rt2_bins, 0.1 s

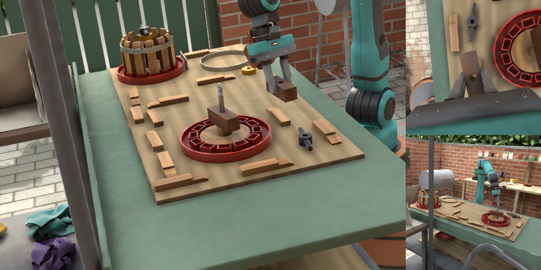R 365 538 107, -16 30 -94, 90 44 -2, 34. Base. Camera 388 2087 711, 11 -90 -42, -99 -6 -12

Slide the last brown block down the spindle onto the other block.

0 144 139 139 128 127 129 255 128 128 128
